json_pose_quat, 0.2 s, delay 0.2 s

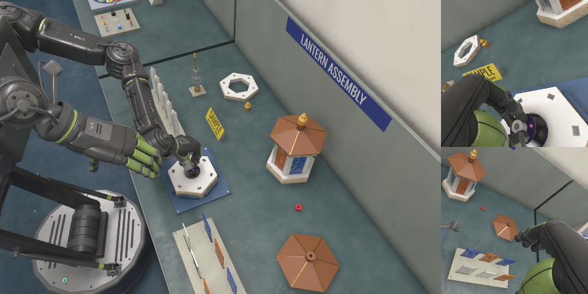R 399 -285 1201, 0 0 -100, 100 0 0, 96, tips 15 -12 123, 21 106 124, 4 106 125, -13 107 122, -28 104 102. L 512 -54 849, 0 0 -100, -72 -70 0, 8, tips 15 -32 124, 24 -54 125, 6 -56 125, -10 -43 56, -22 -42 51. Base. Camera 547 -664 1731, 6 60 -80, 100 -10 0
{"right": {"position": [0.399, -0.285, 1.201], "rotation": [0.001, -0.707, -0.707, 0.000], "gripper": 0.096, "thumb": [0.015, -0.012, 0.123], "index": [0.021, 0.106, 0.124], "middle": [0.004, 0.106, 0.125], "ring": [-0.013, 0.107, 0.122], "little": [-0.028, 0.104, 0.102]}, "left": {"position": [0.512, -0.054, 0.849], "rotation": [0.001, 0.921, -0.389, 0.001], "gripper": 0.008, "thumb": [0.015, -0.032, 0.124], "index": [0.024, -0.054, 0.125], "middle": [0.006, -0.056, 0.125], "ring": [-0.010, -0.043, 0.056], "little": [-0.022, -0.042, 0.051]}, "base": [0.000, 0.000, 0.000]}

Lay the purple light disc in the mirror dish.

{"right": {"position": [0.399, -0.286, 1.201]}, "left": {"position": [0.514, -0.055, 0.840], "gripper": 0.000, "thumb": [0.018, -0.049, 0.118], "index": [0.021, -0.043, 0.121], "middle": [0.006, -0.049, 0.121], "little": [-0.021, -0.042, 0.051]}}
